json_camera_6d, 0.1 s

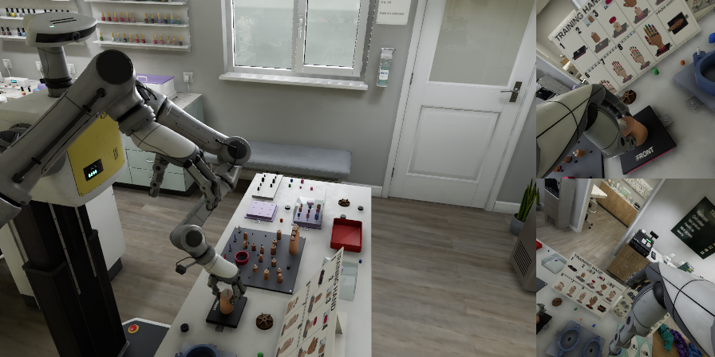R -160 29 715, -1 87 49, 97 13 -20, 104, tips 9 -10 133, 25 112 135, 7 113 135, -11 113 131. L -129 371 1162, -1 86 51, -98 -12 18, 31, tips 15 -26 133, 26 -72 135, 6 -73 134, -11 -46 60. Base. Camera 951, 1 -87 -49
{"right": {"position": [-0.160, 0.029, 0.715], "rotation": [0.240, -0.476, 0.846, 0.971, 0.129, -0.203], "gripper": 0.104, "thumb": [0.009, -0.010, 0.133], "index": [0.025, 0.112, 0.135], "middle": [0.007, 0.113, 0.135], "ring": [-0.011, 0.113, 0.131]}, "left": {"position": [-0.129, 0.371, 1.162], "rotation": [-0.217, 0.498, -0.840, -0.976, -0.118, 0.183], "gripper": 0.031, "thumb": [0.015, -0.026, 0.133], "index": [0.026, -0.072, 0.135], "middle": [0.006, -0.073, 0.134], "ring": [-0.011, -0.046, 0.060]}, "base": [0.000, 0.000, 0.000]}

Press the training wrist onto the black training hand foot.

{"right": {"position": [-0.159, 0.029, 0.714], "rotation": [0.240, -0.476, 0.846, 0.971, 0.129, -0.204], "gripper": 0.104, "thumb": [0.009, -0.010, 0.133], "index": [0.025, 0.112, 0.135], "middle": [0.007, 0.113, 0.135], "ring": [-0.011, 0.113, 0.131]}, "left": {"position": [-0.130, 0.371, 1.163], "rotation": [-0.216, 0.498, -0.840, -0.976, -0.121, 0.180], "gripper": 0.016, "thumb": [0.019, -0.061, 0.121], "index": [0.023, -0.054, 0.129], "middle": [0.006, -0.057, 0.128], "ring": [-0.011, -0.046, 0.060]}, "base": [0.000, 0.000, 0.000]}
